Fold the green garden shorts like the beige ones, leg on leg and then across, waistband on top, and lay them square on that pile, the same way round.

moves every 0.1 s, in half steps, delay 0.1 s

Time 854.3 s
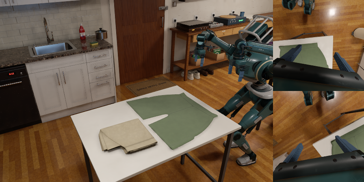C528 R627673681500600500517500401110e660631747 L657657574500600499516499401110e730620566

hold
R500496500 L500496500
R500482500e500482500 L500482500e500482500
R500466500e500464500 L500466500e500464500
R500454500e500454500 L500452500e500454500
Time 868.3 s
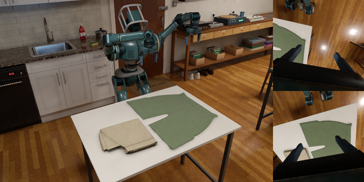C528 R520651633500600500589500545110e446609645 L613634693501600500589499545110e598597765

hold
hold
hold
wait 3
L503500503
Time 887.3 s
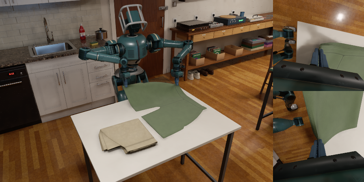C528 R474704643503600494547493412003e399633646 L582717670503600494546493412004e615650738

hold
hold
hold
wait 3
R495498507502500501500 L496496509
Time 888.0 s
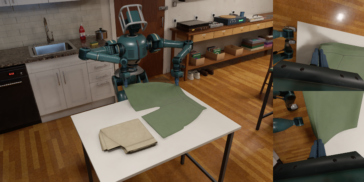C528 R474704644503600494547494412003e399633646 L582717670503600494546494412004e615650738

R492494516 L493494517
R489488524 L489492524502500501500
R487486529502502501500 L485490528
R484482530504502501500 L485488533504500501500
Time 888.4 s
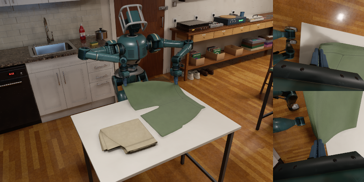C528 R472702647503600495546494412003e397633647 L580716674503600495546494412004e615650739

R483478532503500503500 L484486535
R483476534505500504500 L481484538504500501500
R483474534506500502500 L480484540506500502500
R484468530506500502500 L481482538506500502500
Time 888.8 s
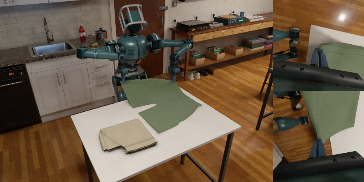C528 R468698654501600498546498411003e394632649 L576713682502600497546497412004e617649743

R486464525505500504500e491484512 L483480534506500502500
R492462516e494482510 L487478527e502486511
R497464507e493486508 L489480522e505484510
R499464502e498486506 L493480517
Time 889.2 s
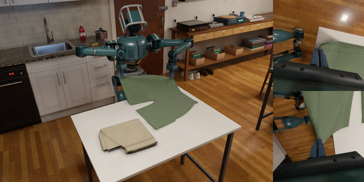C528 R466690659500600500546500411003e391630652 L573708688500600500546499411004e617647747

R500466500 L495480513
R500470500 L497482507
R500476500 L496486505
R500486500 L499492502
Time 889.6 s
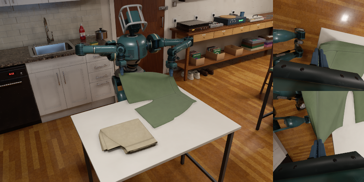C528 R466683659499600500546501411003e391627653 L571704690500600500547500411004e617645748

R500494500
hold
hold
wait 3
R507490488501500498500 L501498498
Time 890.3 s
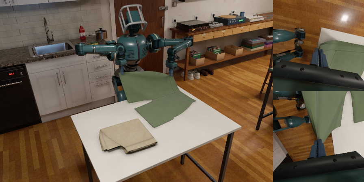C528 R466682659499600500546501411003e391627653 L571704691500600500546500411004e617645749

R515480473 L503496497
R522472461 L505496493
R524466454500498500500 L505496493
R528464449 L505494493
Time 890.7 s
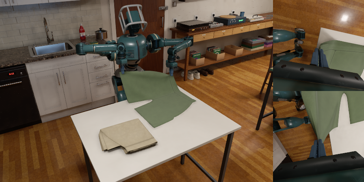C528 R469678654500600501546501411003e393625652 L572703690500600500547500411004e617645748

R530464445498500499500e532474489 L505494493
R530468445 L505496493
R528470449 L505498493
R523476457 L504498495
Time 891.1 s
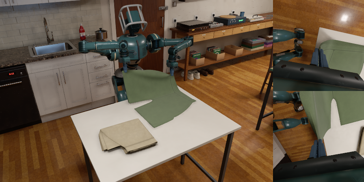C528 R475671643500600500547500412003e400621649 L573702688500600500546500411004e617644748

R519482467 L503498497
R512490481
hold
hold
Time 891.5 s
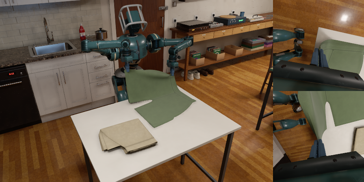C528 R479667636501600500547500412003e405619647 L574702687500600500546500411004e617644747

hold
hold
hold
B504500500
B514501500
